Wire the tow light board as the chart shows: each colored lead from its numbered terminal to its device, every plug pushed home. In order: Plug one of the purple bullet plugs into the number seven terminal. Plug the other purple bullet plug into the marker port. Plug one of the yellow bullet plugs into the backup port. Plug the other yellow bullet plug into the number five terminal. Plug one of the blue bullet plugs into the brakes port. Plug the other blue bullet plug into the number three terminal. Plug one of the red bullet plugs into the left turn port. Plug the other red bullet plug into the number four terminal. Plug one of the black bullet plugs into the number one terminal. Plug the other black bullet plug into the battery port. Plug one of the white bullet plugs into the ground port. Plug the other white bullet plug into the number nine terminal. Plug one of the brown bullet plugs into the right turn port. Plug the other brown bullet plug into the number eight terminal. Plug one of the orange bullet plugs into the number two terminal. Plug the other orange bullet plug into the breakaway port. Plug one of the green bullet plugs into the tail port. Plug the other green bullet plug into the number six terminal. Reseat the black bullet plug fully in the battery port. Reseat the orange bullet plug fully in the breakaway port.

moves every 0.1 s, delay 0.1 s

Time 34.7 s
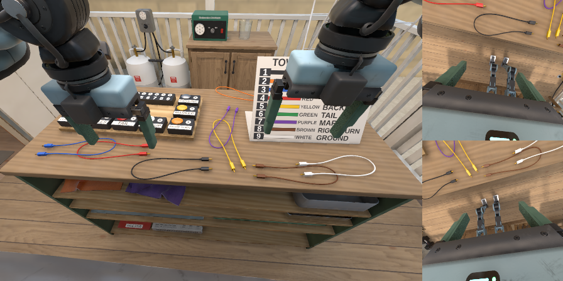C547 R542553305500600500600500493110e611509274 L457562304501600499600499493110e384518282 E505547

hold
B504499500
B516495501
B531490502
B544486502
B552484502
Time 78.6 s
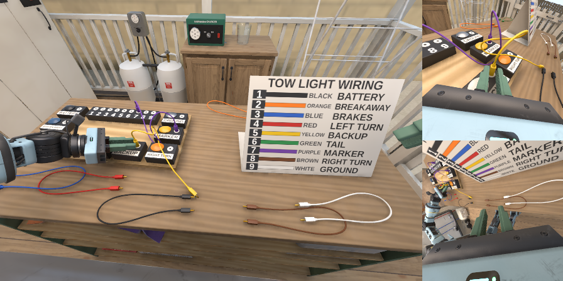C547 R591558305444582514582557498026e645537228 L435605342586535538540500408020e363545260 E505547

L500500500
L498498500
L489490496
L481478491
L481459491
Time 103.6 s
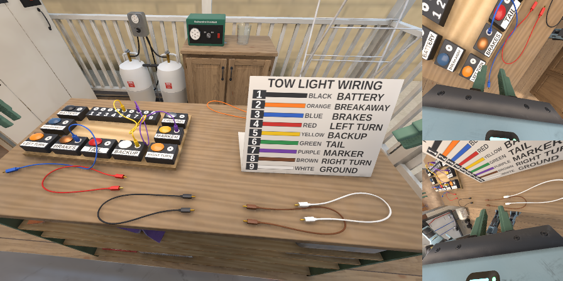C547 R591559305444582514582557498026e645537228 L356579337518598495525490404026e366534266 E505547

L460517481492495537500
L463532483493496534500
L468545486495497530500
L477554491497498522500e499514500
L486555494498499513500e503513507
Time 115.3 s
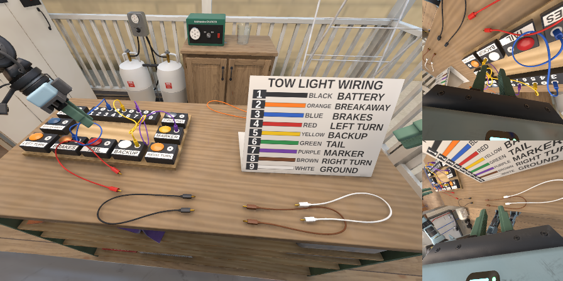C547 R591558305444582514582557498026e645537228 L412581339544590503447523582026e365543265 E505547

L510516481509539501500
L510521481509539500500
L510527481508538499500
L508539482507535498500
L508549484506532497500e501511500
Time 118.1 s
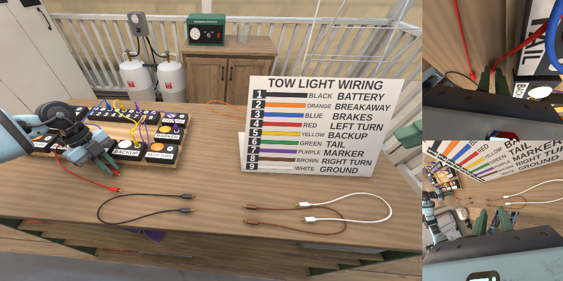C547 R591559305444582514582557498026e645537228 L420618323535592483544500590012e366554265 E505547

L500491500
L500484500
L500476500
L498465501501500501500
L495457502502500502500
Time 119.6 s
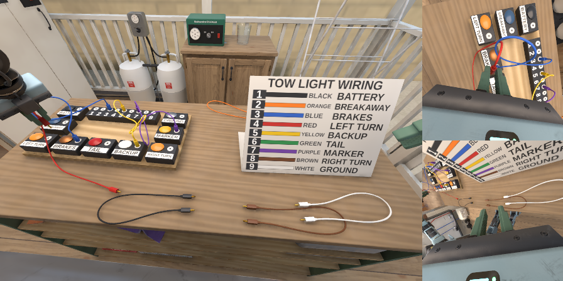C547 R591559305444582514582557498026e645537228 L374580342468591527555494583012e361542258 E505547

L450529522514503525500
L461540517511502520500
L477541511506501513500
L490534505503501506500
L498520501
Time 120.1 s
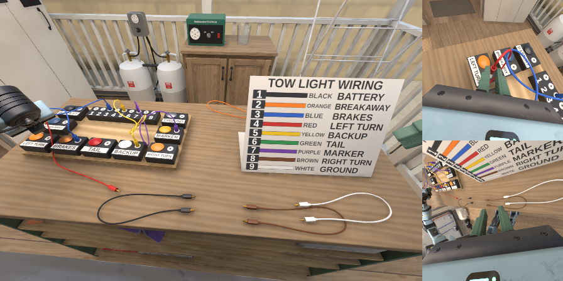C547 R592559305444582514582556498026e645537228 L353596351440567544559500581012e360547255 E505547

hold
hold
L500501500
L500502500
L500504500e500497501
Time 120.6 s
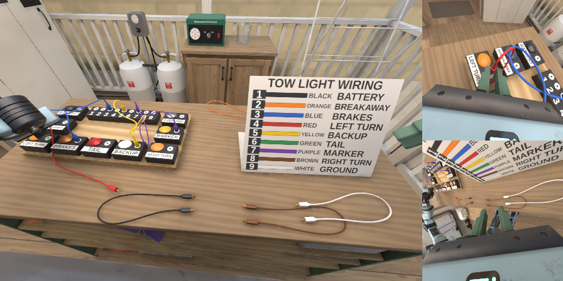C547 R591559305444582514582557498026e645537228 L353599351440567544559500580012e360549255 E505547

L499506499
L499506499
L499506500
L500505500
L500505500
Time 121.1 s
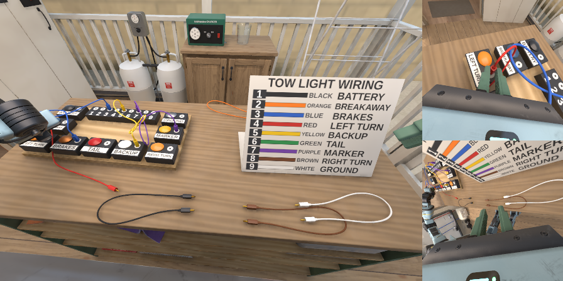C547 R591558304444582514582557498026e645537228 L353602351440567544559500580012e360548255 E505547

L500506500499500500500
L500507500
hold
L500508500
hold
hold
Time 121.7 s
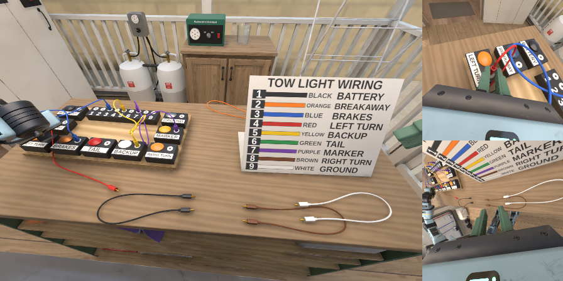C547 R591559305444582514582557498026e645537228 L352602351439566545559500581012e360548256 E505547

L500505500
L500503500
L500500500
L500498500
L500497500
hold
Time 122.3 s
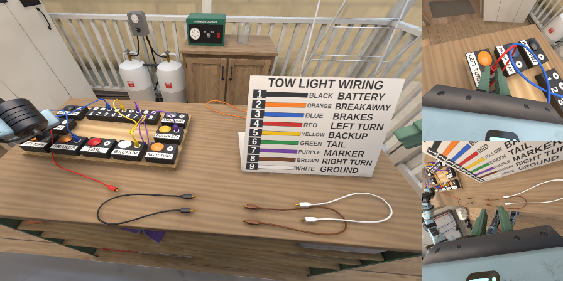C547 R591558304444582514582557498026e645537228 L353601351440567544559500580012e360548255 E505547

hold
L500500500
hold
L500501499501500501500
L500502499
L500503500
L500504500
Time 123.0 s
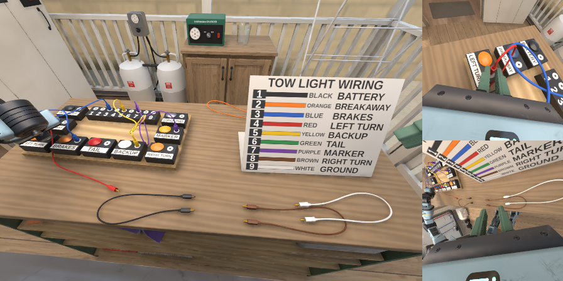C547 R591558304444582514582557498026e645537228 L353601350440566545559500580012e360548255 E505547

L501505500
L500505500
L500504500
hold
hold
L500505500
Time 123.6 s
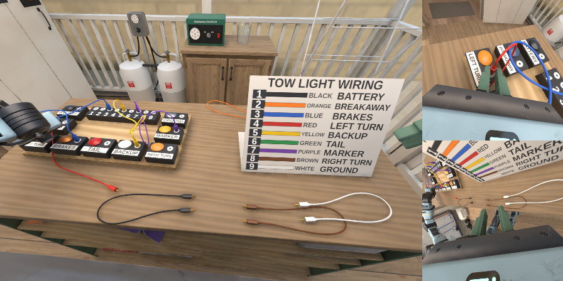C547 R591558305444582514582557498026e645537228 L353603351439566545559500580012e360549256 E505547

L500508500
L500510500
L500512500
L500514500
L499516500
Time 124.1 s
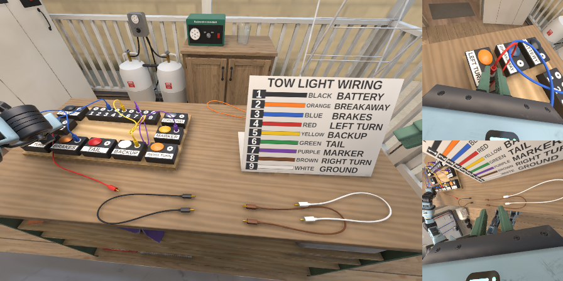C547 R591558305444582514582557498026e645537228 L353604351439565545559500581012e360549256 E505547

hold
L499513500
hold
hold
L499507500
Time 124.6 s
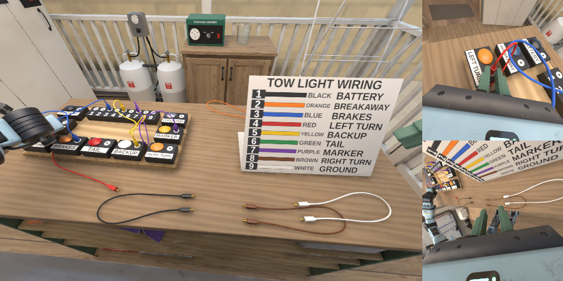C547 R591559305444582514582557498026e645537228 L353605351438564546559499581012e360550256 E505547

L499501500
L499500500
hold
hold
hold
L499500500500500500510
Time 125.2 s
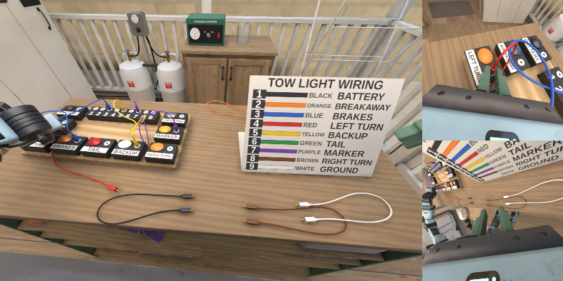C547 R591558304444582514582557498026e645537228 L353604350440566545560500580012e361549256 E505547

L499500500500500500509
hold
hold
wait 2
L502498499
L508488495
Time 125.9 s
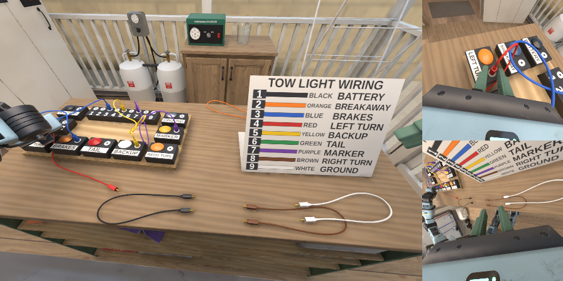C547 R591558304444582514582557498026e645537228 L353604350440566545560500580021e361549255 E505547

L513475490
L513459490500500499500
L513449491498500497500
L524455485494499487500
L537469478489499476505
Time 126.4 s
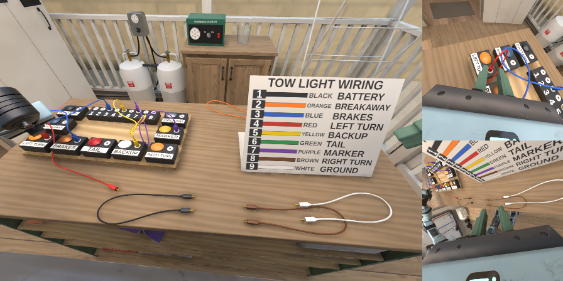C547 R591558305444582514582557498026e645537228 L358588347441568544560499580021e359546252 E505547

L546483473486499469500
L551492471484498466500
L553497470482498466500e501493503
L553500469481498466500
L553502469480497467500
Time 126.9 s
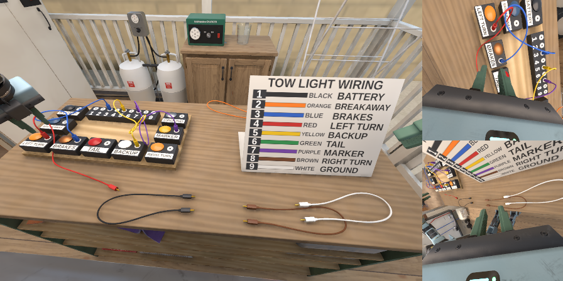C547 R591558305444582514582557498026e645537228 L382579333485596522553489584026e359541252 E505547

L553506469479497467500
L552512469479497468500
L550520470478497469500
L545531473480498472500
L538542478482498476500
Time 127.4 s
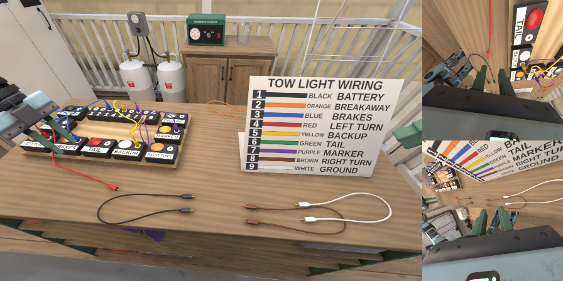C547 R591559305444582514582557498026e645537228 L410584317541590488543492590026e359544252 E505547

L527551485487499483500
L518555491491499489500e504514507
L509547495495499494500
L504535498
L501519499
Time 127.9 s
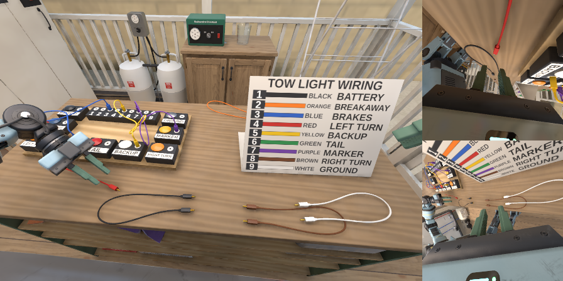C547 R591559305444582514582556498026e645537228 L423608309565571472540500592026e360551255 E505547

hold
L499501500
hold
L500501500
L501507501500499500500
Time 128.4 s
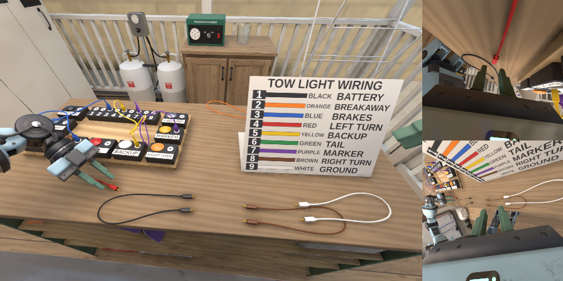C547 R591559305444582514582557498026e645537228 L423613309565571472540500592026e361553255 E505547

L501514501
L501515501500499500500
L500512501
L500509500
L500506500
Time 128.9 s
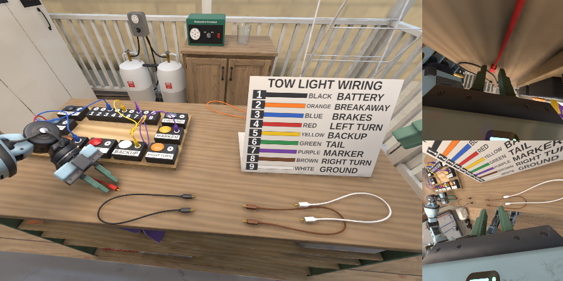C547 R591559305444582514582557498026e645537228 L423619309565571473538500592026e362555256 E505547

hold
hold
L500502500500500500474
hold
hold
hold
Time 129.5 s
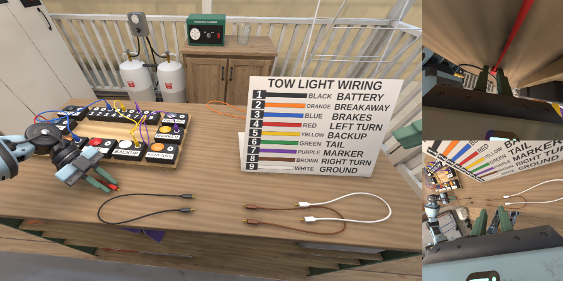C547 R591559305444582514582557498026e645537228 L423620309565570472539501592012e362555257 E505547

hold
hold
hold
L501498501
L501493501
L501484501
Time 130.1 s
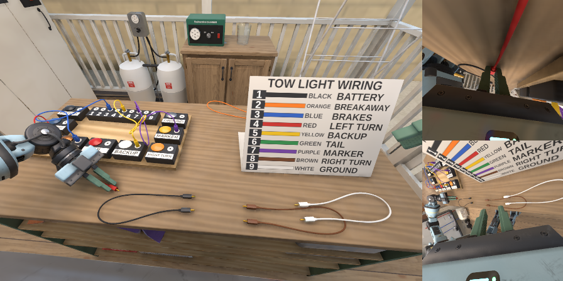C547 R591559305444582514582557498026e645537228 L423619309565571473539500592011e362555256 E505547

L500475500
L499464501501500500500
L498455505503501501500
L496448514509503502500
L494446524515504503500
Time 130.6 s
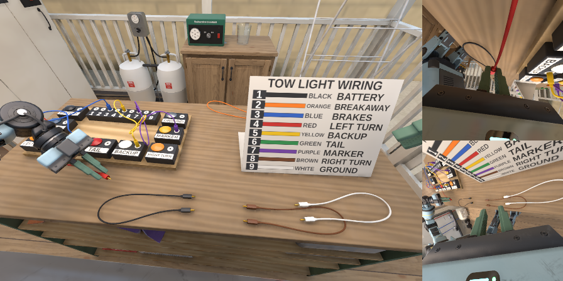C547 R591559305444582514582557498026e645537228 L423601311564572475539497592011e360551254 E505547

L490451538523506506500e503485510
L487461550529508510500
L485472558533510513500
L484482562534512516500
L483491563533513519500
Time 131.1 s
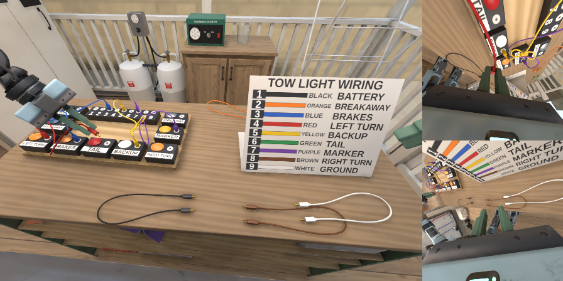C547 R591558305444582514582557498026e645537228 L416580335549587505556464575011e362544260 E505547

L483496564533513522500
L483501564531513525500e513498520
L482505563529513527500e514498521
L481510563526513529500
L482518562524512530500
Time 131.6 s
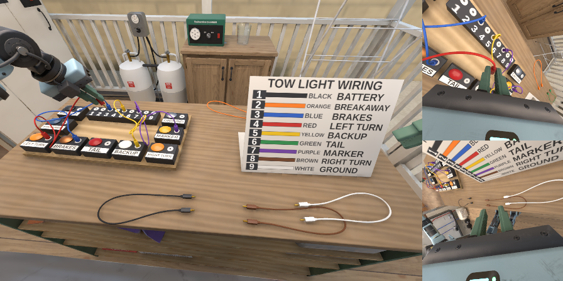C547 R591559305444582514583556498026e645537228 L406579369516587546587465535011e369543271 E505547

L484529556521510529500
L486540547517508526500
L491541530510505518500
L496535514505502509500
L498522504
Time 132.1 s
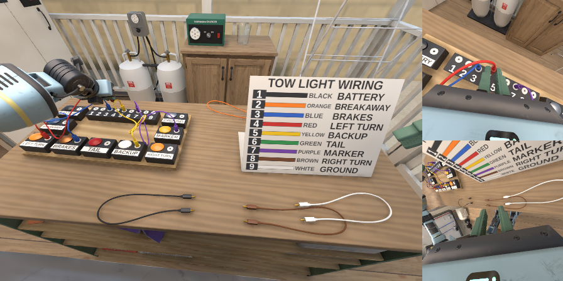C547 R591559305444582514583556498026e645537227 L399595392490572568599499515011e378549282 E505547

hold
hold
hold
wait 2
L500506500
L499510501
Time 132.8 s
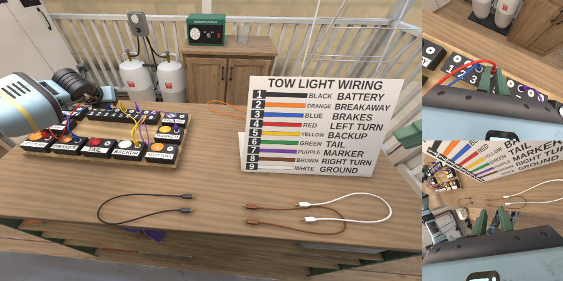C547 R591559305444582514582557498026e645537228 L399599392490571569599500515011e379552282 E505547

L499510501
L500507501
L500505501
L500505500
L500505500
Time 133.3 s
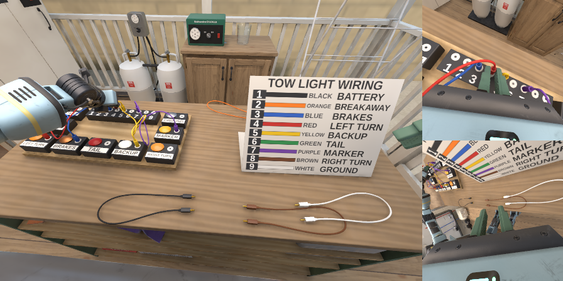C547 R591559305444582514582557498026e645537228 L399603393490571569599500515011e379553283 E505547

L501505500
L501505500499500500500
hold
hold
L501507500
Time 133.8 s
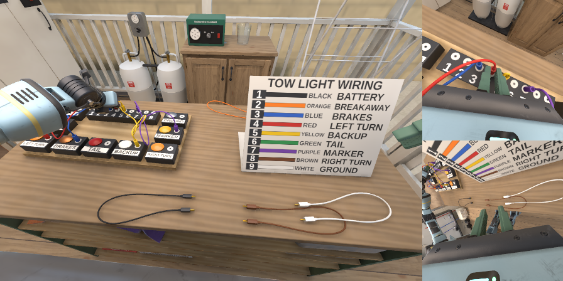C547 R591559305444582514582557498026e645537228 L399604393489571569599500515011e379554283 E505547

L501510500
L501512500
L500514500
L500516500
L500518500
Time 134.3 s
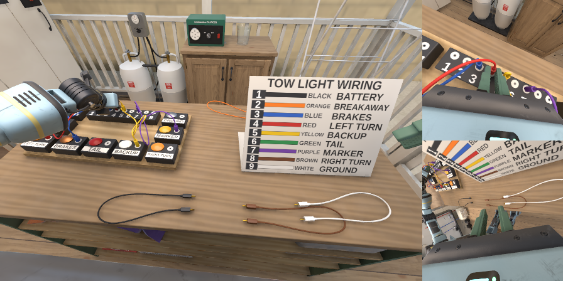C547 R591559305444582514582557498026e645537228 L398605393489570571599500515011e379555283 E505547

L500518500
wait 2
L500508500
L500503500
L501502500
hold
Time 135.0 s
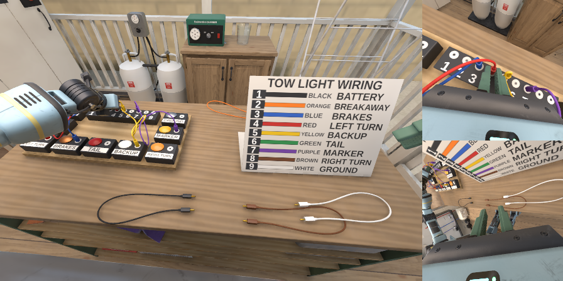C547 R591559305444582514582557498026e645537228 L399606393490571570599500515011e379555282 E505547

hold
hold
L500502500499500500510
hold
hold
hold
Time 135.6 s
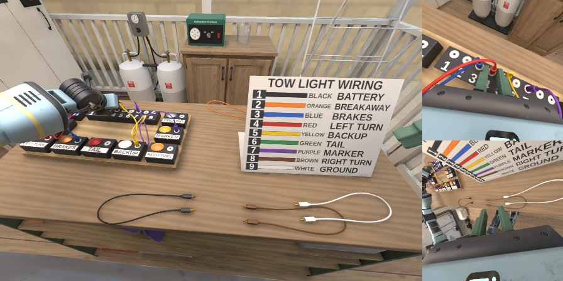C547 R591559305444582514582557498026e645537228 L398606392489572569599500515021e380555283 E505547

L502497499
L502486492
L503473485
L503455484500500499500
L506447484499499496500
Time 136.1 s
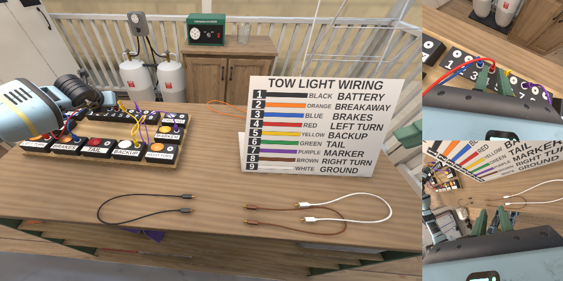C547 R591559305444582514582557498026e645537227 L399600389489572569599500515021e377552280 E505547

L519455475496496487500e490481491
L534470463492492478505e489486488
L542483455489489473500e490492488
L547491452487488471500
L548496451485487471500
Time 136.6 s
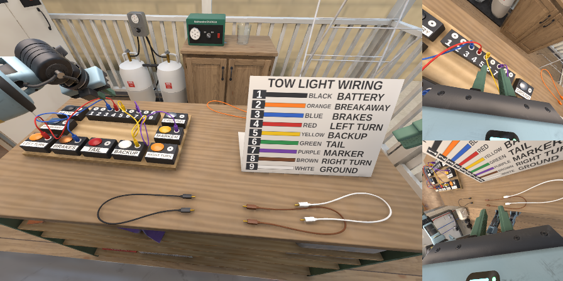C547 R591559305444582514582557498026e645537228 L412580374504579562593475527026e371545274 E505547

L547499451483487472500
L548499450481486473500
L548500449480486474500
L548502450478486475500
L547504450477486477500e499502498
